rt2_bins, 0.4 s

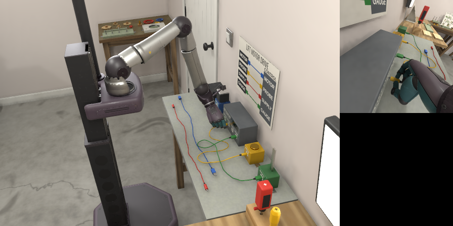R 556 -26 32, 39 -2 -92, -4 -100 0, 0, tips 18 35 106, 19 56 108, 6 46 63, -10 43 55, -22 42 50. Base. Camera 83 -1287 1044, 12 82 -56, 98 -19 -7

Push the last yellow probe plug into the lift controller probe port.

0 133 128 128 128 129 126 254 129 128 128 128 128 128 128 128 128 128 128 128 128 128 128 128 128 128
